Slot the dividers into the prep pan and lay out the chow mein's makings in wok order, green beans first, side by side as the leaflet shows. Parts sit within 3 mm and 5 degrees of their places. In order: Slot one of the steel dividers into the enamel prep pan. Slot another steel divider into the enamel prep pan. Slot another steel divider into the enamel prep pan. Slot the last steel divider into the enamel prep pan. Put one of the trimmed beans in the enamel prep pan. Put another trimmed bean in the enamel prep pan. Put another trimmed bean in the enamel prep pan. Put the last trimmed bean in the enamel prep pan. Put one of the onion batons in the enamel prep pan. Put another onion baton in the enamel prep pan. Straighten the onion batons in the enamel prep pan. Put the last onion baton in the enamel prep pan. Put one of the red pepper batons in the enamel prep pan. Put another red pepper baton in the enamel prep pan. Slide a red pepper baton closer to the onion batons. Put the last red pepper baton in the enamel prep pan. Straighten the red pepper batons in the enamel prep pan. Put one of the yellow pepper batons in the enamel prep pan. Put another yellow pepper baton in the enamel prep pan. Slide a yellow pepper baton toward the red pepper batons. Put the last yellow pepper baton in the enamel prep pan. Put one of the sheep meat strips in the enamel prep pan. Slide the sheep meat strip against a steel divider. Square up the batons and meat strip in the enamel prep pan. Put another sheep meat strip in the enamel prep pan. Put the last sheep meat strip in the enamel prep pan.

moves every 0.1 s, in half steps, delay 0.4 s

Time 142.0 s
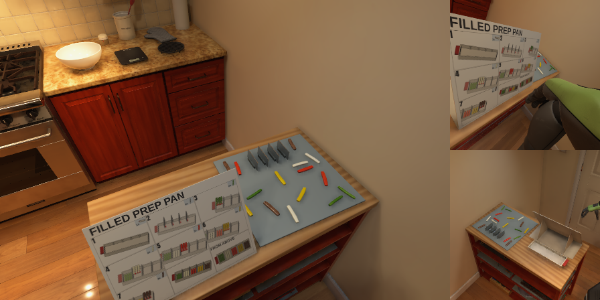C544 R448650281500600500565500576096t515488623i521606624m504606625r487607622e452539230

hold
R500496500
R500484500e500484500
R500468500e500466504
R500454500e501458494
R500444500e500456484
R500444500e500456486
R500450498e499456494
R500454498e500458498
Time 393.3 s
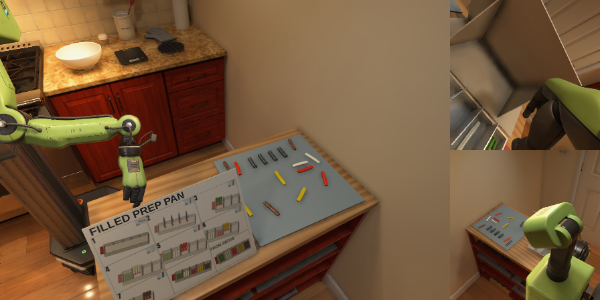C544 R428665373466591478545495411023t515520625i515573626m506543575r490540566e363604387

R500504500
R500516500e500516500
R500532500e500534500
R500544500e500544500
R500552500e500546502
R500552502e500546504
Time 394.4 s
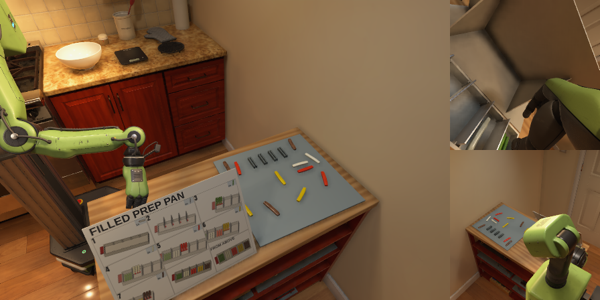C544 R428679373465591479544496410023t515520625i515573626m506543575r490540566e363618388

hold
hold
hold
hold
R496512498502500502500
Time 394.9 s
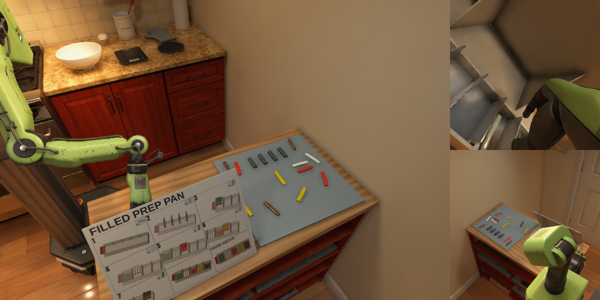C544 R428685373465591479544495410023t515520625i515573626m506543575r490540566e363624387

R492524495
R491538495504500500500
R491548495506500499500
R494550497507500495500
R496546498507500493500
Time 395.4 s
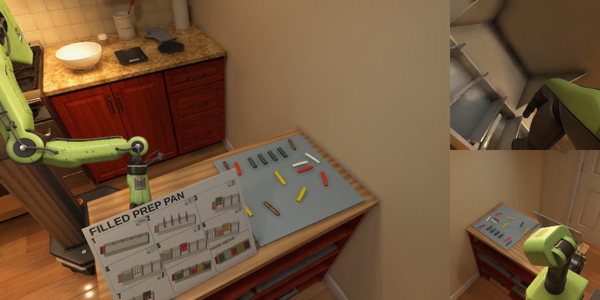C544 R427687372465591479544497410023t515520625i515573626m506543575r490540566e363624388

R496536500505500492500
R498524500505500494500
R500512500502500496500
hold
hold
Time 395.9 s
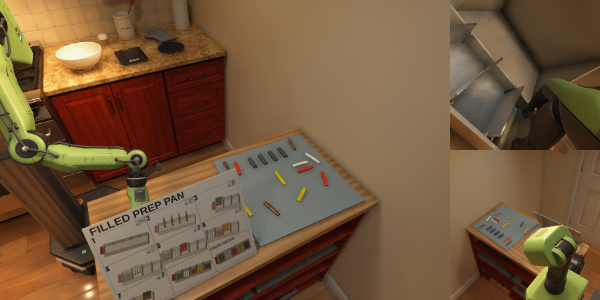C544 R425700372468594485543500410023t515520625i515573626m506543575r490540566e361627390

hold
R502498502500500498500
R506498503500500496500
R509498505502500496500
R511498505502498496500
R511500505502498496500
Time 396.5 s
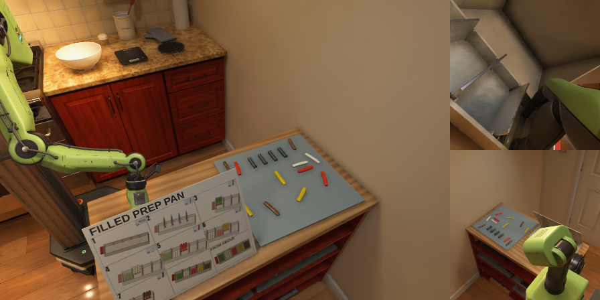C544 R426701372470594486543500410023t515520625i515573626m506543575r490540566e360627391

R509500505502500496500
R508498505502500496500
R506498505
R506498503500500498500
R504500502500500498500
